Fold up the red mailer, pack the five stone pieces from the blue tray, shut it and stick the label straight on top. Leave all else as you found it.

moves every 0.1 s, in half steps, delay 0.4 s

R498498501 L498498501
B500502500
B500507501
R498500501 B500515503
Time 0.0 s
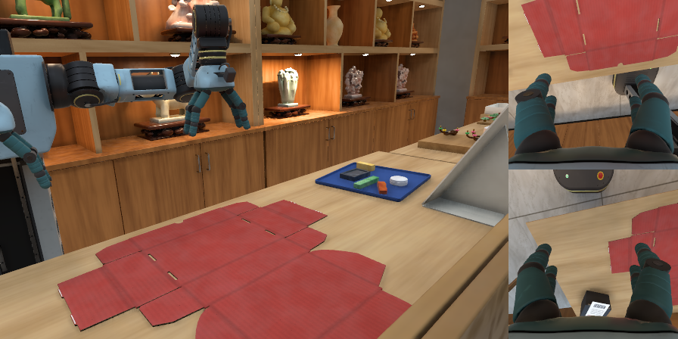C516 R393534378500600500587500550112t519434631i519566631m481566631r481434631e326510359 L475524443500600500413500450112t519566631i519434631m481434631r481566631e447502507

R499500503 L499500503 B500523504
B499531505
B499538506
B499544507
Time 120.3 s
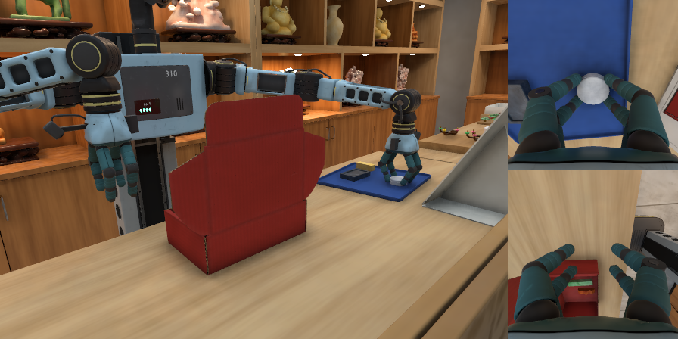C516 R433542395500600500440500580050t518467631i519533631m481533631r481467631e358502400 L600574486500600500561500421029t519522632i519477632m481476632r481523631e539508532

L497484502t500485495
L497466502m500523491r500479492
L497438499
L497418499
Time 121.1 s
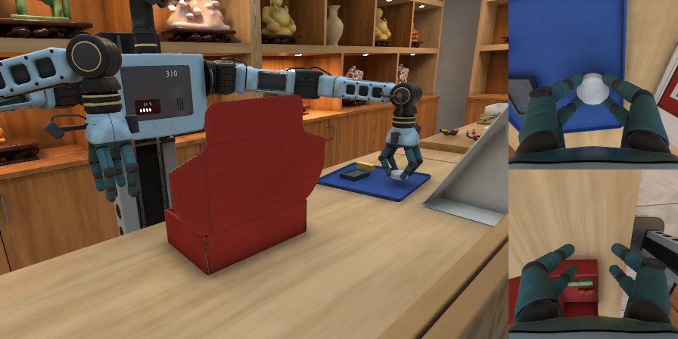C516 R433542395500600500440500580050t518467631i519533631m481533631r481467631e358502400 L600568486500600500561500421024t520519630i519479631m481479631r481521631e539507533

hold
hold
hold
L456482483e502490522
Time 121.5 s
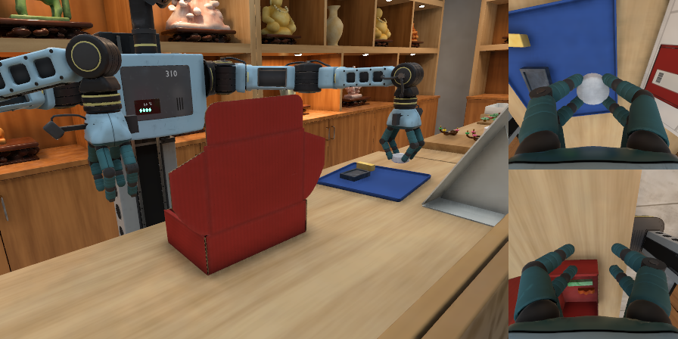C516 R433542395500600500440500580050t518467631i519533631m481533631r481467631e358502400 L600556486500600500561500421024t520519630i519479631m481479631r481521631e540502534

L416470463
L381468449
L372478445
L368488443
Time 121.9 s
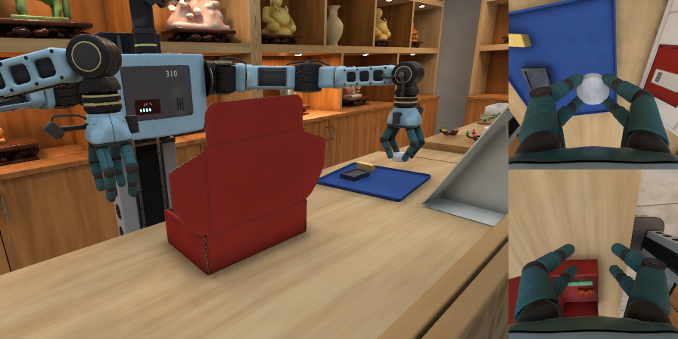C516 R433542395500600500440500580050t518467631i519533631m481533631r481467631e358502400 L599555485500600500561500421024t520519630i519479631m481479631r481521631e540502535

L367496441
L367498441
L367498441
L367496441t499487495i501522491m501523491r501479491
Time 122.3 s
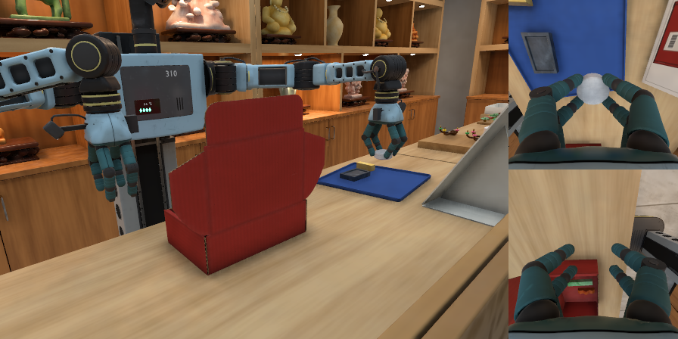C516 R433542395500600500440500580050t518467631i519533631m481533631r481467631e358502400 L582551477502600500561499421024t520519630i519479631m481479631r481521631e540500541

L368496443e503496463
L367498441
L370498442
L368498439499500503500
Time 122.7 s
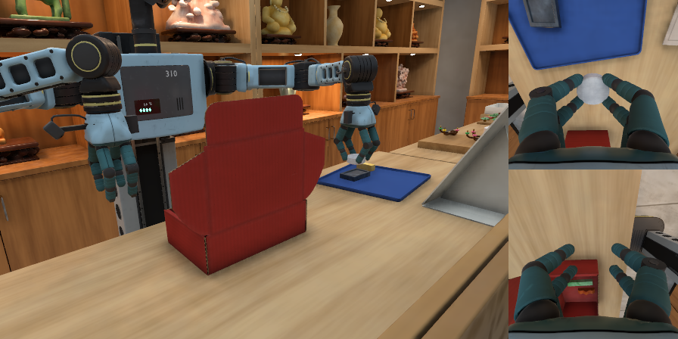C516 R433542395500600500440500580050t518467631i519533631m481533631r481467631e358502400 L557551466501600500561499421024t520519630i519479631m481479631r481521630e540501541

L371498437
L376498429
L382498420
L387498413
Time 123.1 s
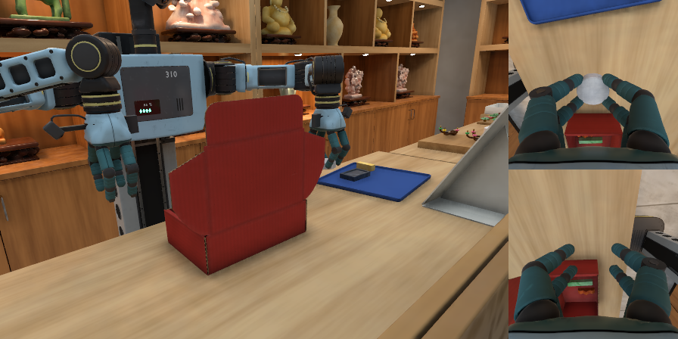C516 R433542395500600500440500580050t518467631i519533631m481533631r481467631e358502400 L536551456501600500561500421024t519519630i519479631m481479631r481521630e540501532

L389498409
L391498408t499487496i501522491m501523491r501479492
L394498408i501522491m501523491r501479492
L394498408i501522491m501523491r501479492
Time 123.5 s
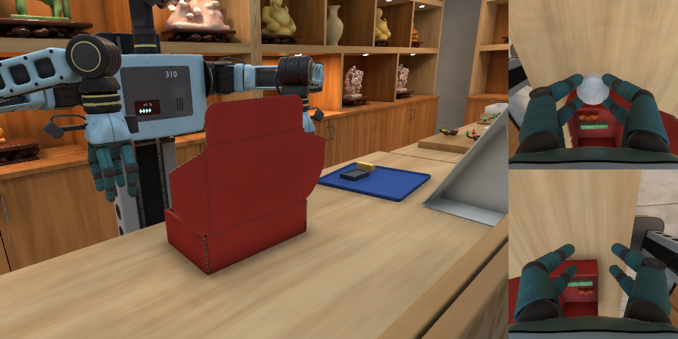C516 R433542395500600500440500580050t518467631i519533631m481533631r481467631e358502400 L518551445501600501561500421024t519519630i519479631m481479631r481521630e538501521

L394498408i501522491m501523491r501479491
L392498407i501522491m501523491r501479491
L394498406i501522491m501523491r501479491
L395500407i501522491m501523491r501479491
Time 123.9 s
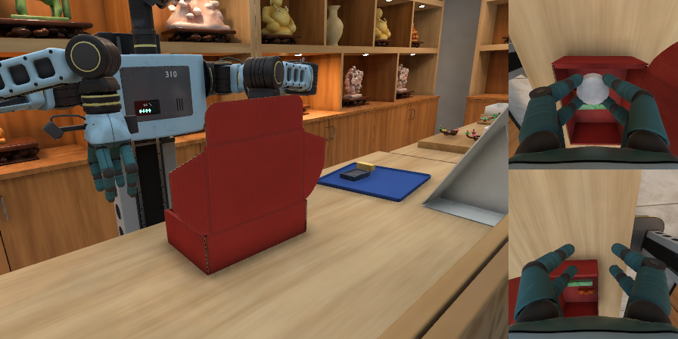C516 R432542395500600500440500580050t518467631i519533631m481533631r481467631e358502400 L498551427500600501561501421024t519520630i519479631m481479631r481521630e527502497

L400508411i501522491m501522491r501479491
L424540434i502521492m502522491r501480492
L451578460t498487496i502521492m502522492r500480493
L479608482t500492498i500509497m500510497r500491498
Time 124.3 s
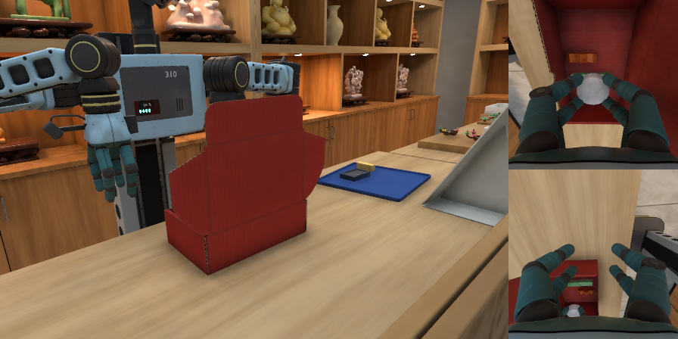C516 R432542395500600500440500580050t518467631i519533631m481533631r481467631e358502400 L480551410500600501561501421023t520519630i519479630m481479631r481520630e511501480

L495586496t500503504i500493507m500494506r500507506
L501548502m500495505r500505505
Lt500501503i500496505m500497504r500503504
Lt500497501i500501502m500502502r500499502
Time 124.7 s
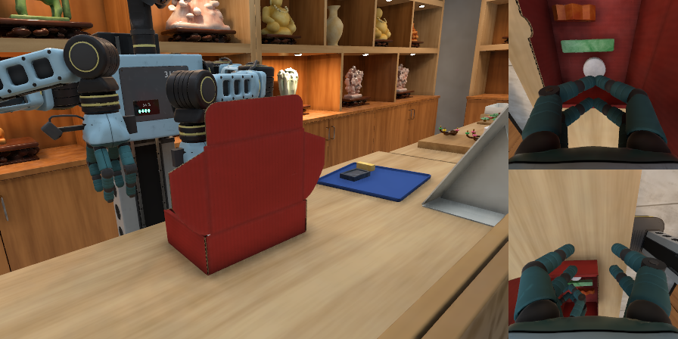C516 R432542395500600500440500580050t518467631i519533631m481533631r481467631e358502400 L469562401500600501561501421000t518508627i519496625m481495626r481506626e496505473

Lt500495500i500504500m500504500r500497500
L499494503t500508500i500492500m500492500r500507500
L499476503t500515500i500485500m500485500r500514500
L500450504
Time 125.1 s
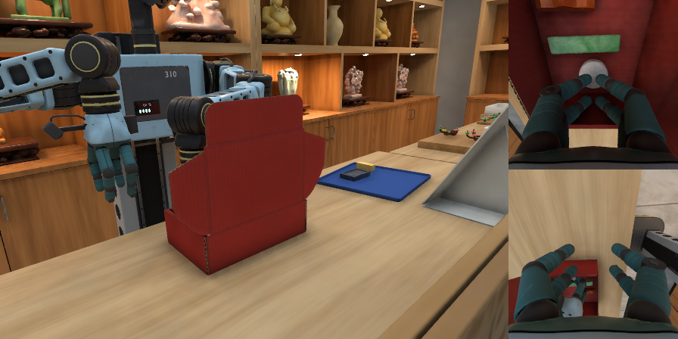C516 R432542395500600500440500580050t518467631i519533631m481533631r481467631e358502400 L469568401500600500561500421002t518510631i519491631m481491631r481510631e496508473

L500424504r500508500
L509414511500498500500t500504500i500495500m500495500r500504500
L537434536500486500500t500504500i500496500m500496500r500504500
L571462564500476500500t500503500r500503500
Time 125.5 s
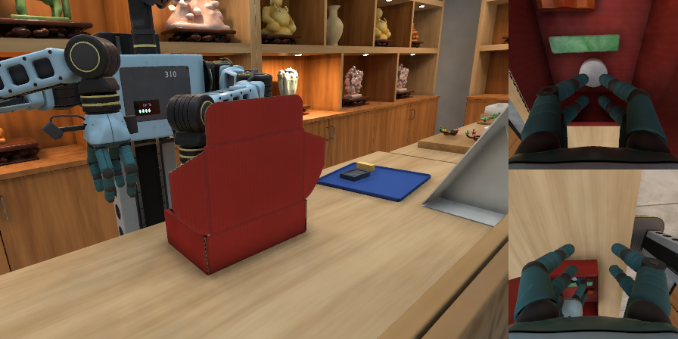C516 R432542395500600500440500580050t518467631i519533631m481533631r481467631e358502400 L469565401500600500561500421023t518520631i519481631m481481631r481520631e497506473

L596486586501466502500
L604494595501464502500
L603496598501462502500
L602496596503462501500
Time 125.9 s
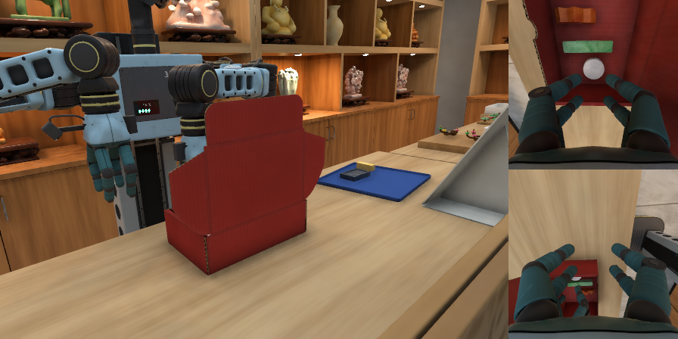C516 R432542394500600500440500580050t518467631i519533631m481533631r481467631e358502400 L472554404501600499564499423033t518525631i519476631m481476632r481524631e500501474

L602496596503462501500
L602498596503462501500
L604498595503464501500
L604498595503464501500
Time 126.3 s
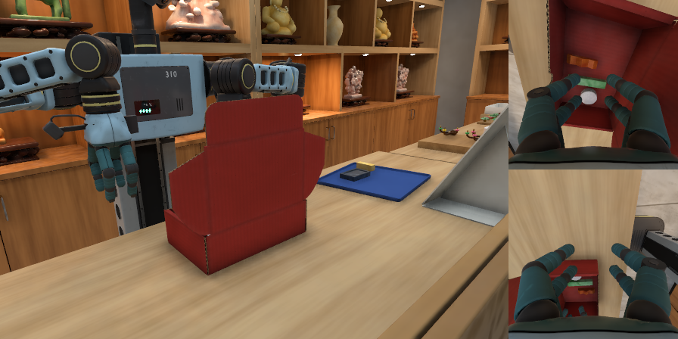C516 R433542395500600500440500580050t518467631i519533631m481533631r481467631e358502400 L489552419500600498579499439035t518526631i519475631m481475632r481526631e519502487

L602498596503462501500
L602498599503462501500
L600498600503462501500
L598500601503462501500
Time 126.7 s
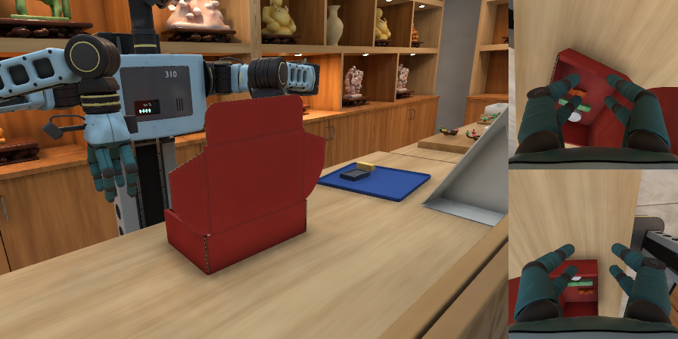C516 R432542395500600500440500580050t518467631i519533631m481533631r481467631e358502400 L506552435500600498590499457035t518526631i519475631m481475632r481526631e532502505

L595502603503462501500
L592502606502460499500
L588502608502460499500
L588502608502460499500
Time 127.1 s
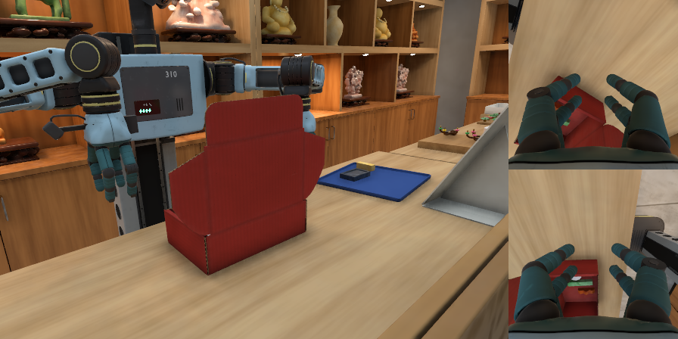C516 R433542395500600500440500580050t518467631i519533631m481533631r481467631e358502400 L526551453500600499598500480035t518526631i519475631m481475632r481526631e540502529

L588502608503462501500
L588502608502462499500
L588502608502462499500
L588502608502460499500
